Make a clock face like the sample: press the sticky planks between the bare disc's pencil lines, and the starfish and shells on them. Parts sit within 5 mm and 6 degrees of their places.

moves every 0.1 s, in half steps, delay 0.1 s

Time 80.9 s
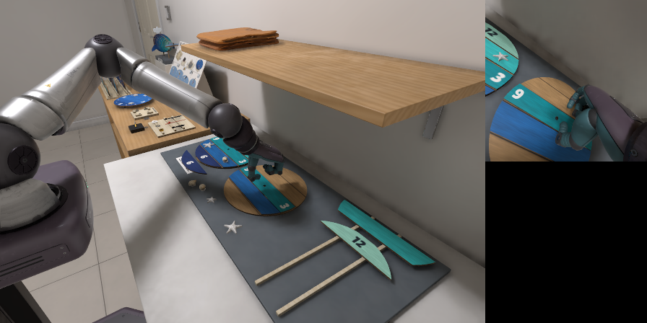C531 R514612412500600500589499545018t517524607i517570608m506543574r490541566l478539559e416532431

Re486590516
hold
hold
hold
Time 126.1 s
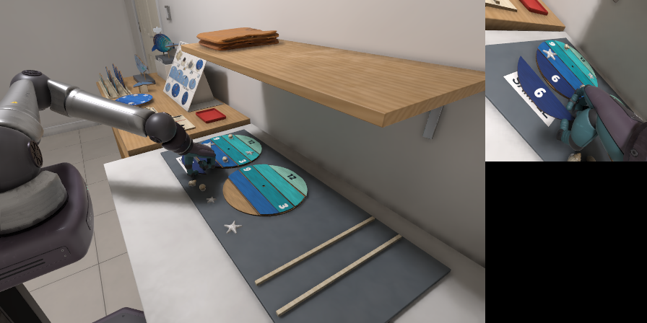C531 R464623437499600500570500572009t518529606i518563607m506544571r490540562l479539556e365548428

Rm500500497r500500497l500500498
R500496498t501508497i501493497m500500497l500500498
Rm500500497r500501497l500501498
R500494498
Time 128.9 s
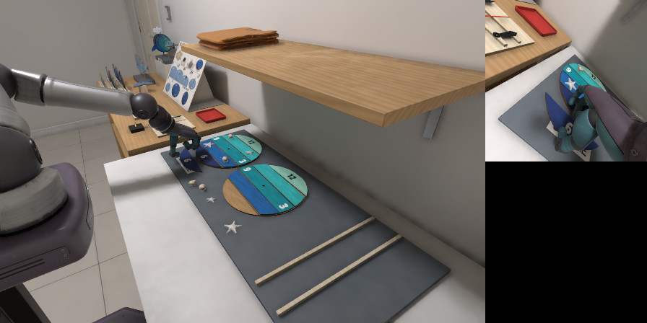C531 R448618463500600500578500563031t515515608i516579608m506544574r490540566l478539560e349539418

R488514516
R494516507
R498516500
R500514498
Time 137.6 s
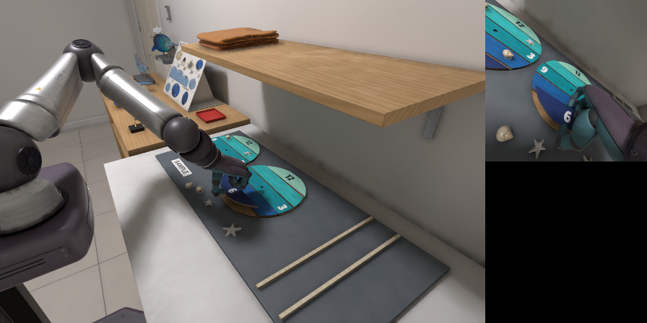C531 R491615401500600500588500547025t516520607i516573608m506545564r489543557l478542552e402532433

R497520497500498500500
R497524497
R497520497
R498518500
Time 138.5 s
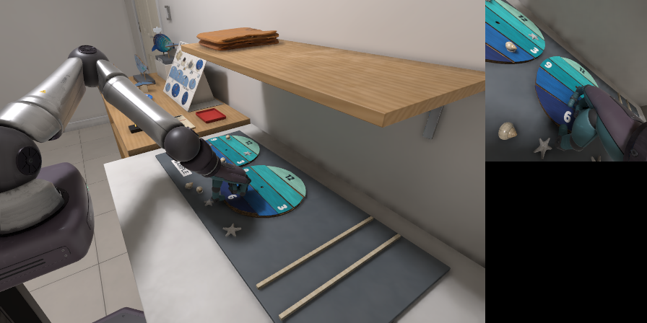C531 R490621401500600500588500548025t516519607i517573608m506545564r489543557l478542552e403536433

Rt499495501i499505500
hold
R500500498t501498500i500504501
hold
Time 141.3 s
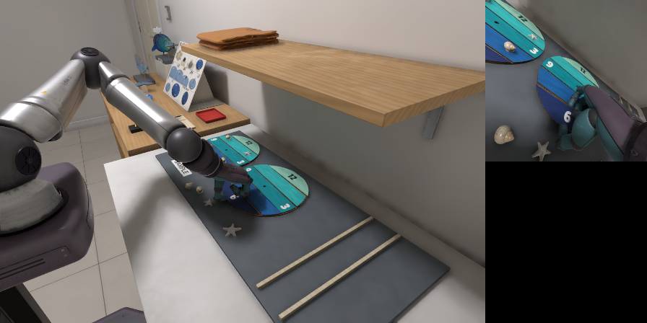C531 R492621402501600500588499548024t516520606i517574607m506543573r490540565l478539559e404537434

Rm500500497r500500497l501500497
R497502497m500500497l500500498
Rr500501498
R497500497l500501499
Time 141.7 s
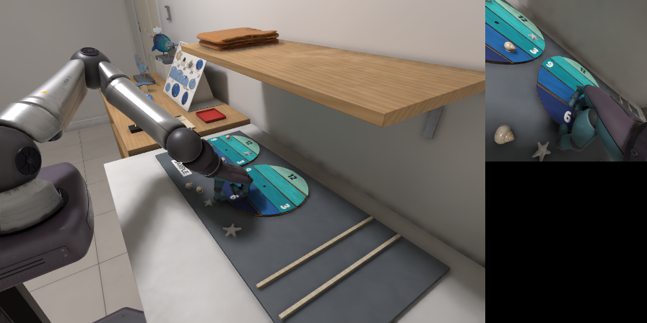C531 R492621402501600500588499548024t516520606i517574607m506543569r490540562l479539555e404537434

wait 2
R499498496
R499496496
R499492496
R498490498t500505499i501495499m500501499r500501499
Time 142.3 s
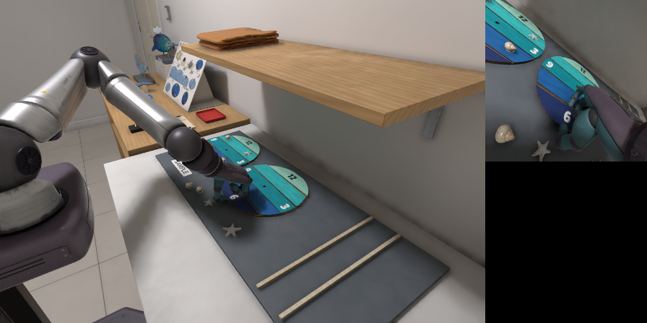C531 R491621402500600500587500548021t516521606i517571607m506543569r490541561l479540555e404537434

R498484498t500504499i500496499m500501498r500501498l500500499
R498482498t500503501i500497501m500500506r500499505l500499505
Rt501502501i500497501
Rt501502501i500496501
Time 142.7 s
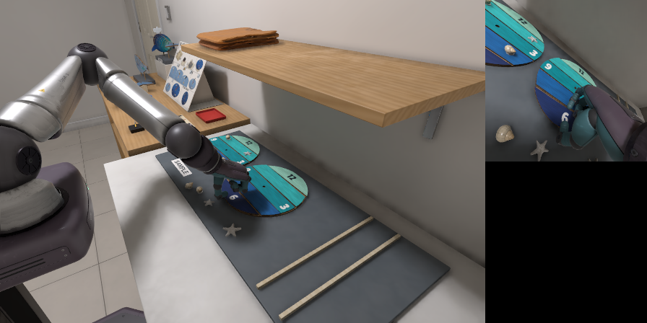C531 R491618402500600500588500548015t516526606i517567607m506543571r490540563l478539557e403534433

Rt501503500i501496500
Rt500503500i500495500
Rt500503500i500495500
Rt500503500i500495500
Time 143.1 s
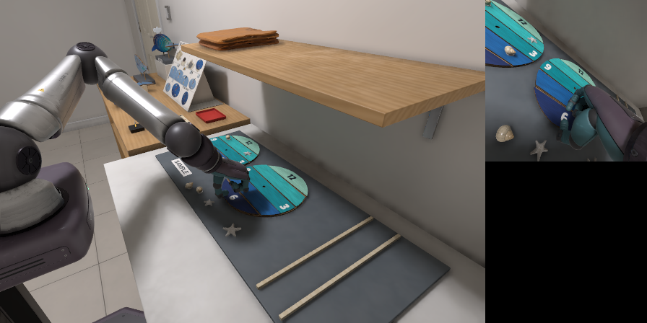C531 R491618402500600500588500548009t517529606i518562608m506544574r490540566l478539560e403534433

Rt500503500i500495500
Rt500503500i500495500
Rt500504500i500495500
Rt500504500i500495500
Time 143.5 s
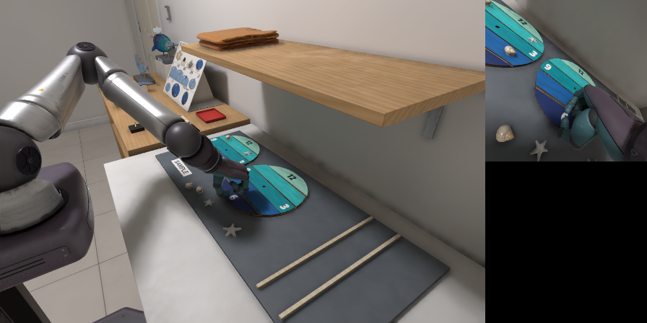C531 R491618402500600500587500548002t517533607i519556608m506544574r490540566l478539560e403534433

Rt500504500i500496500
Rt500498500i499504500
R498504498t500490501i498515499
R498510498
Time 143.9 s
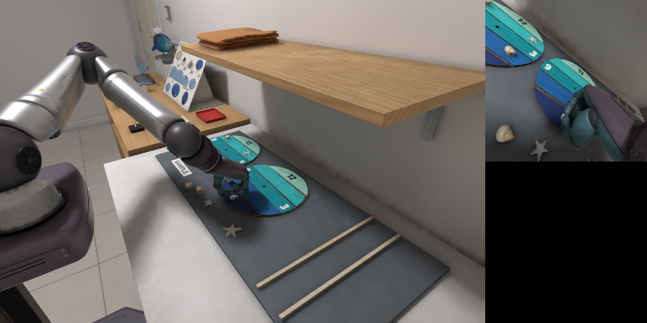C531 R491618402500600500587500548000t517535607i519555608m506544574r490540566l478539560e403534433

Ri499509500
R501506496t500498499
R501506496
R500512498
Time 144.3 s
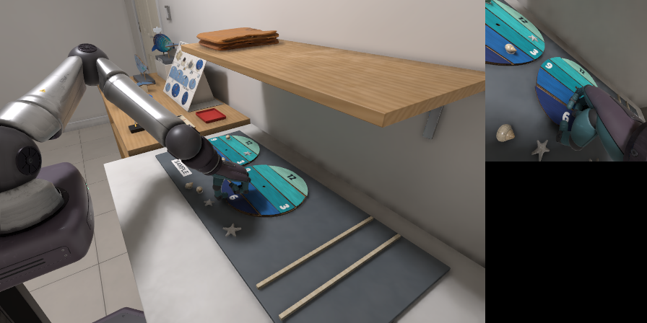C531 R491620401500600500587500548014t517526607i517567608m506544574r490540566l478539560e403535433

R500516498
R500520498
R498520498
R498524498
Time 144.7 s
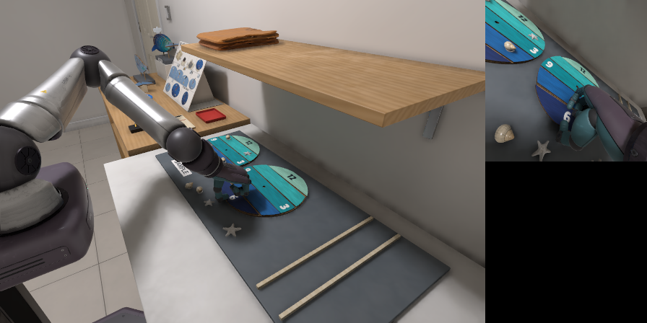C531 R491621402501600500588500548014t517527605i518567606m506544574r490540566l478539560e404536433

hold
Rt500499502
Rt500498503i499502503
Rt500501502i500500502m500500499l501500499
Rt500504501i500497501m500500497r500500497l501500497
Rt500505500i500496500
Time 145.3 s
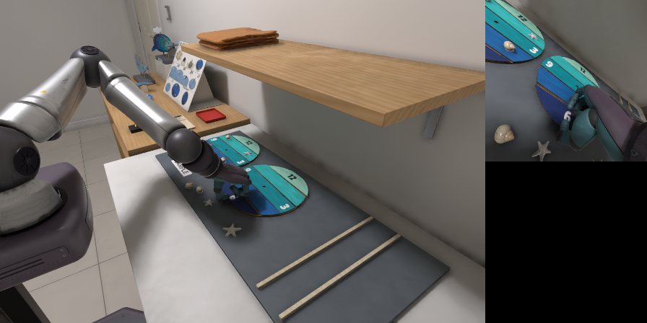C531 R492622402501600500588499548012t517528604i518567605m506544574r490540566l479539559e405536433

R497518497m500500497r500500497l501500497
R497506497t501502501m500500497r500500497l501500498e498508502
R495490497t501499502i500500502m500500497l500500498e494496499
R494470499500498502500t501497503i500501503m500500497r500500497l500500498e489480496
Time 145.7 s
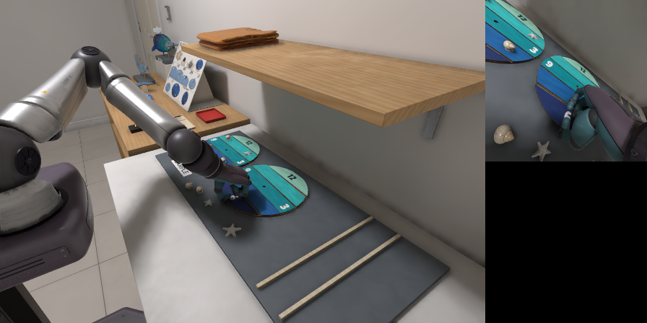C531 R492622402501600500588499548007t517532603i518564604m507544569r490540561l479539556e405536434

R488452499500492500500t500497502
R474442505500480500500t499497501i499502501m500500501r500500501l500500501
R457448511500464500500t499495501i499504501m500500505r500500502l500500503
R439464518500448500500t500494501i499505501m500500506r500501505e479472492
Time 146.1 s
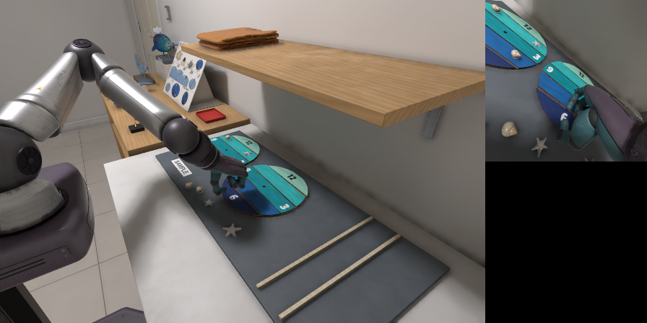C531 R489614402500600500584500554012t517528606i517566607m507544568r490540561l479539555e402532432

R424480523500436500500m500500505e483486494
R415492527502428502500t500498500i500502500r500501503l500500502e486494499
R410498528502424502500r500500502e486494499
R411506526502422502500l500500502e487498501
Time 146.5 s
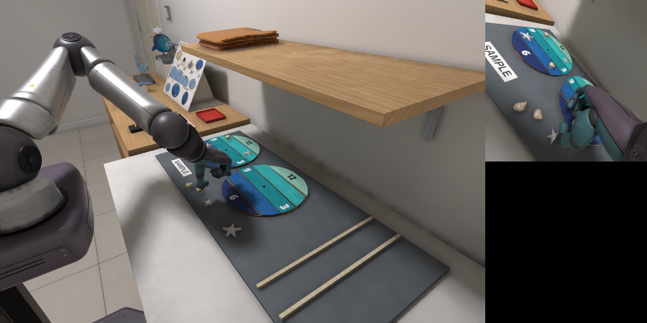C531 R476611407500600500558500581019t517523607i517570608m507544574r490541565l479539558e398528431

R415512525502426500500e487506501
R424516523502434500500e485510503
R439518518500448500500
R459514512500464502500
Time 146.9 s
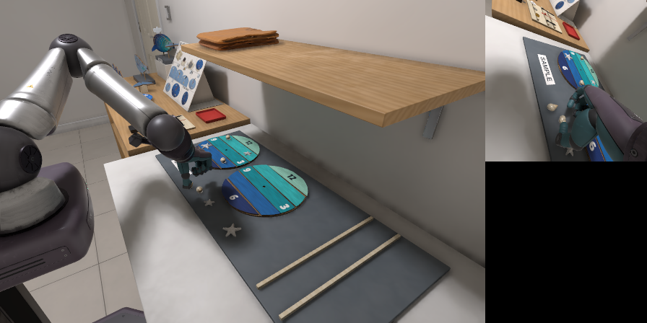C531 R462613411500600500520500598019t517523606i517571608m507544574r490540566l478539559e396529432

R476510505500480502500
hold
hold
hold
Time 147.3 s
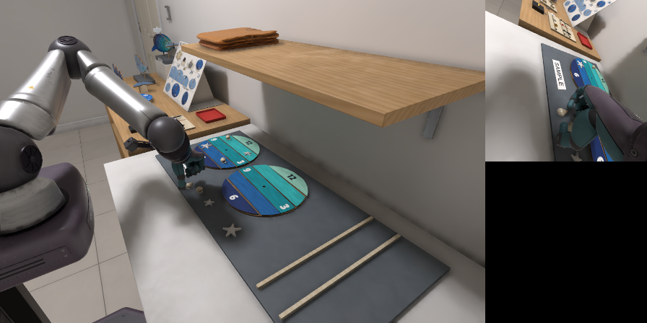C531 R458615413500600500508500600019t517523606i517571608m507544574r490540566l478539559e394530432

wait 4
R501506504502500498500t500501500i500499500
R502512511t500504499i500496499m500500498r500500498l500500499
R503518515502502498500t500501500i500498500m499500500r499500500l501500500
R503520515500502500500t500503499i500497499m500500498r500500499l501500499
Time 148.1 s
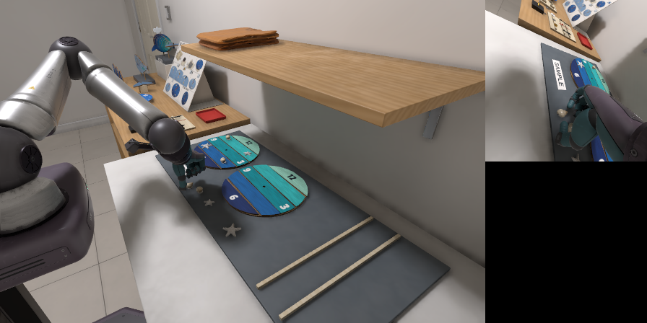C531 R458616414500600500508500600016t517525606i517568607m506544573r490540565l478539559e394530432

R502522511t500499500i500501500m500500501r500500501l500500501
R501522504
R500520500e501520506
R498518498
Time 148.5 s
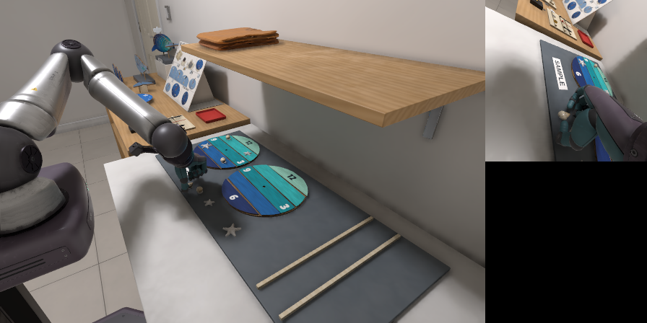C531 R459620416500600500509500600016t517525606i517569607m506544574r490540566l478539560e394532432

R498514498t500502500i500497500m500500499r500500499l501500499
R500510498i500498500m500500501r500500501l501500500
Rm500500499r500500499
Rt500499500m500500501r500500501
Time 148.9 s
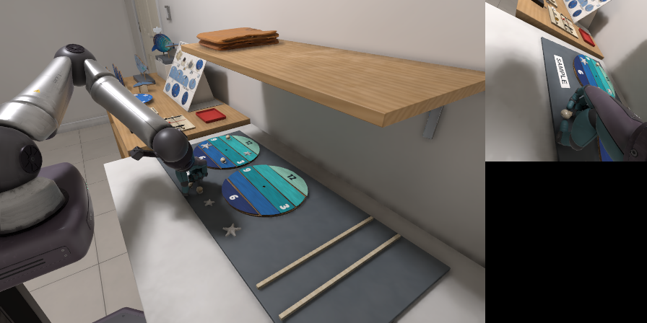C531 R459622416500600500509500600014t517526606i517567607m506543574r490540566l479539559e395535433

Rt500501500i500498500m500500499r500500499l500500499
R498498498t500504500i500496500m500500501r500500501l500499500
Ri501496500
Rt501504500i501495500l500500501
Ri500495500
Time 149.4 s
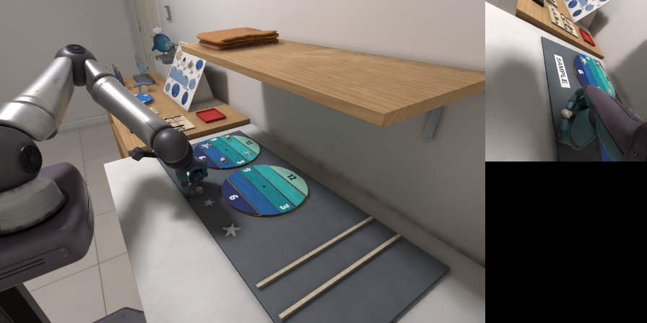C531 R459623416500600500509500600009t517529606i518564607m506543574r490540566l479539559e395535433

Rt500502500i500495500
Rt500498500i500499500r500500499
Rt500501499i500498499m500500498r500500498l500500498
Rt500503498i501496497m500500497r500500497
Rm500500497r500500497l501500497
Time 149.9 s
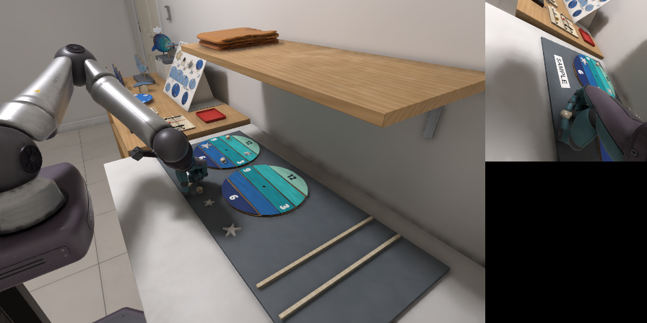C531 R459622416500600500509500600006t518531606i518560608m506543573r490540565l479539559e395535433

Rt500504499i501495498m500500497r500500497
R498496498m500500497r500500497l501501497
Rm500500497r500500497
Rm500500497r500500497l500500498
R500496498i501495498m500500497r500500497l500500498
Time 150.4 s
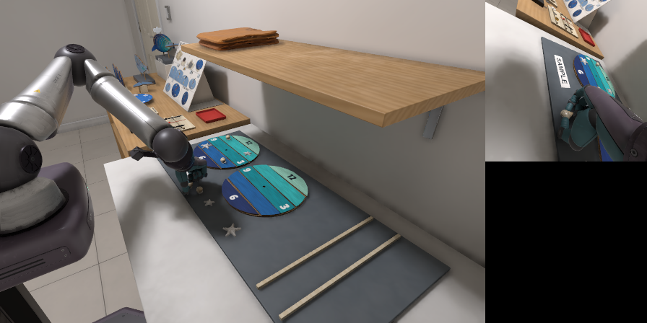C531 R459622416500600500509500600004t518532606i518560608m506544569r490540561l479540555e395535433

R500494498
Rm500500497r500501498l500501498
hold
hold
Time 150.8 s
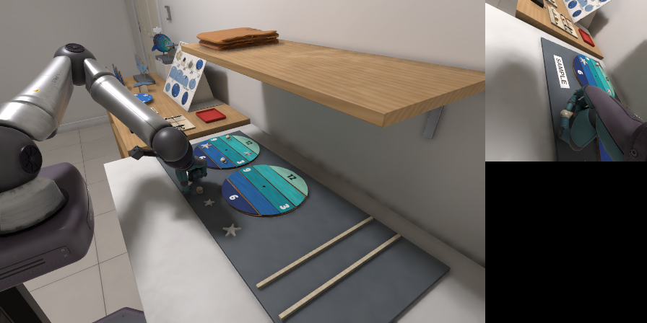C531 R459622416500600500509500600004t518533606i519560608m506544565r491540558l479540553e395534433

R498490498m500501498r499501499l500501499
R498482498i500496498
R500468498500502500500t500502499m500501500r499502499
R505458495500506500500i500496499
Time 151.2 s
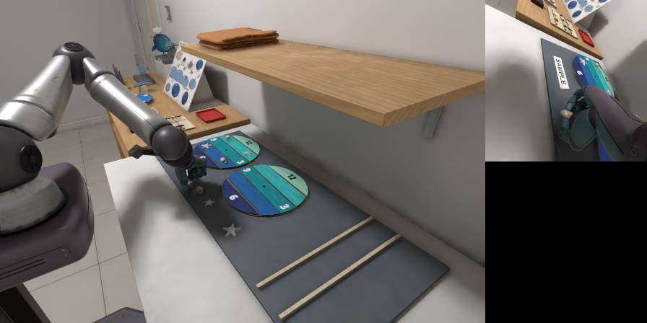C531 R459621416500600500509500600005t518533606i518560608m506544563r490541557l478541552e394533433

R517452489500516500500m500500502r500501501l500500501e492472490
R532454482500528500500r500500501e500476492
R551468472500546500500i501496498e509484496
R567480465500560500500m500500501r500500501l501499501e517492497
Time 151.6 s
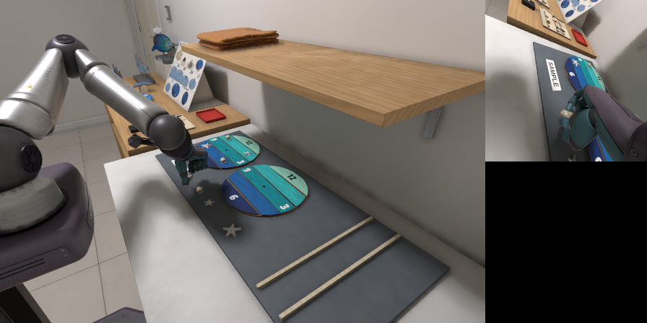C531 R461613415500600500516500599005t518532606i518560608m506545564r490543557l478542552e393529431

R578490459500570500500t501501498e522498501
R582496458500574498500e520502500
R583498456500574498500t500501499m500500501r500499501e520504502
R583500456500576498500e516504501
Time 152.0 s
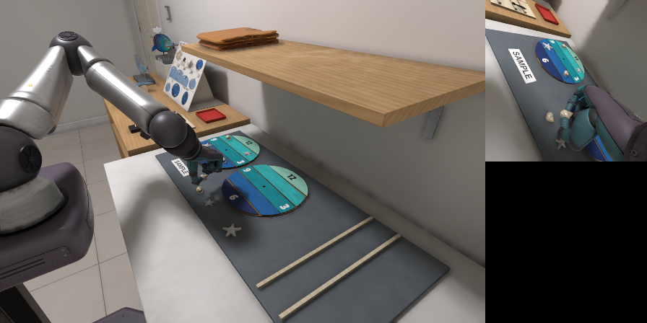C531 R473611409500600500552500585005t518532606i518560608m506545565r490542558l479541553e397527431

R583498456500576498500e516508501
R583498456500576498500e518506500
R585498457500576500500e520506502
R584502459500576500500e524504501
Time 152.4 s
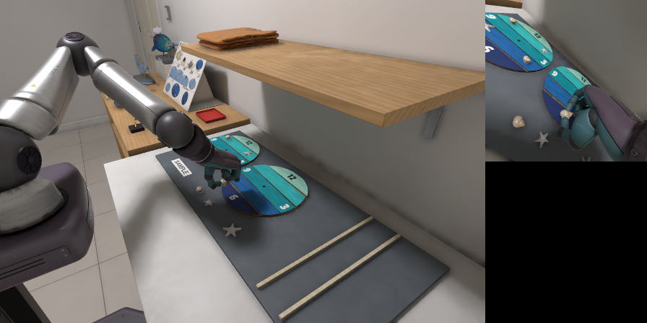C531 R488611401500600501584500554005t518532606i518560608m506545566r490541559l479541553e401528431

R584506459500574500500e533506501
R580512460498572498500
R571516462498564498500
R560518468498554498500
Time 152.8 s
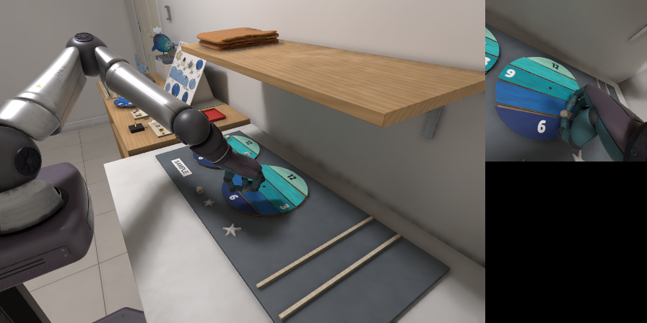C531 R502612394499600501599500513005t518532606i518560608m506545566r490541559l479541553e407529431

R541516478500538498500e527508500
R525512487500524500500e516510501
hold
hold
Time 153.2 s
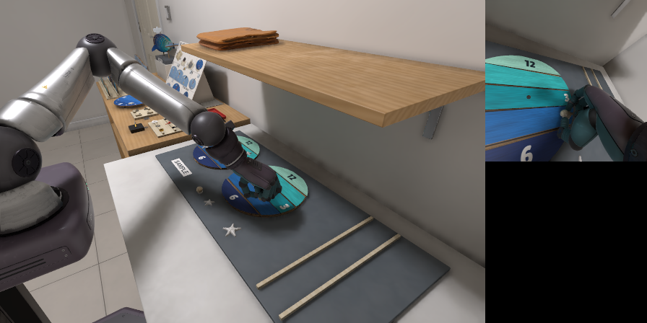C531 R511615390500600501599500487005t518532606i518560608m506545566r490541559l479541553e412529431

hold
hold
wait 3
R500506498
R500510498
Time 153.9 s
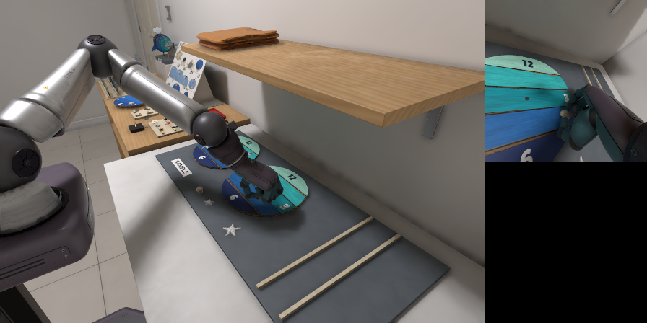C531 R511615390500600500599500485005t518532606i518560608m506545566r490541559l479541553e412530431

R500516498
R498518498
R498520498
R498518498
